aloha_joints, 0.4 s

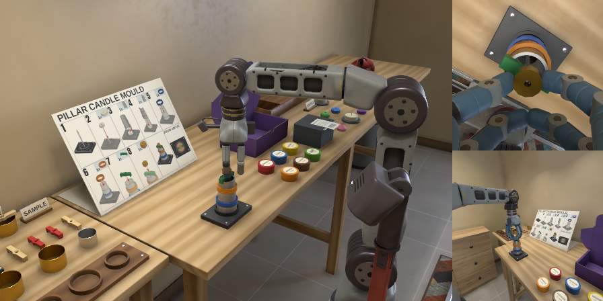R joints -18 -6 97 0 89 75, 639 118 139, -1 0 -100, 55 -83 0, 19, tips 17 -17 146, 18 18 146, -18 6 141, -18 -6 141. Torso joints 34. Base. Camera 55 976 695, 52 -74 -43, -82 -58 0
[-0.320, -0.100, 1.697, 0.001, 1.550, 1.304, 0.15, 0.017, -0.017, 0.146, 0.018, 0.018, 0.146, -0.018, 0.006, 0.141, -0.018, -0.006, 0.141, 0.034, 0.000, 0.000, 0.000]

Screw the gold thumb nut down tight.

[-0.360, -0.090, 1.686, 0.003, 1.544, 2.251, 0.03, 0.019, -0.001, 0.139, 0.017, -0.004, 0.136, -0.018, -0.003, 0.138, -0.018, 0.003, 0.138, 0.034, 0.000, 0.000, 0.000]
